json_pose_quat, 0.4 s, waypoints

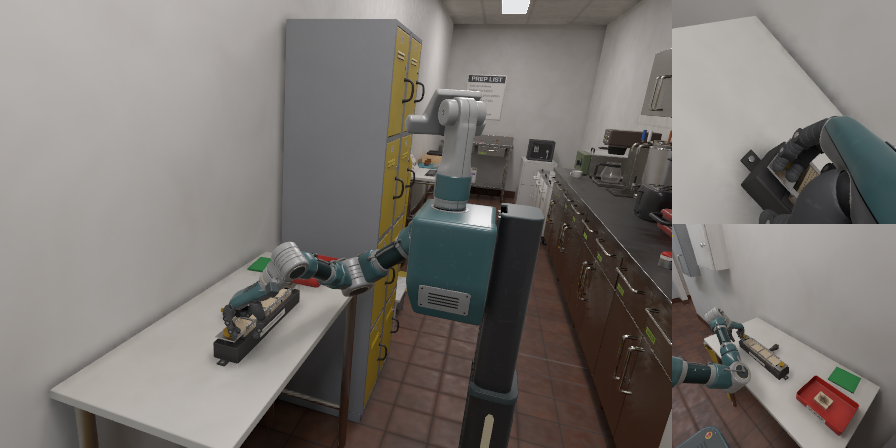R 493 107 85, 1 -2 -100, 97 25 1, 35, tips 15 19 124, 23 70 125, 5 68 123, -10 40 66, -21 39 60. Base. Camera -17 953 665, 31 -91 -28, -94 -34 6
{"arm": {"position": [0.493, 0.107, 0.085], "rotation": [0.012, 0.612, 0.791, -0.004], "gripper": 0.035, "thumb": [0.015, 0.019, 0.124], "index": [0.023, 0.070, 0.125], "middle": [0.005, 0.068, 0.123], "ring": [-0.010, 0.040, 0.066], "little": [-0.021, 0.039, 0.060]}, "base": [0.000, 0.000, 0.000]}

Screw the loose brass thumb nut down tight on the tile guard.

{"arm": {"position": [0.522, 0.110, 0.081], "rotation": [0.009, 0.607, 0.795, -0.006], "gripper": 0.040, "thumb": [0.015, 0.020, 0.124], "index": [0.024, 0.074, 0.125], "middle": [0.006, 0.076, 0.126], "little": [-0.022, 0.039, 0.059]}, "base": [0.000, 0.000, 0.002]}
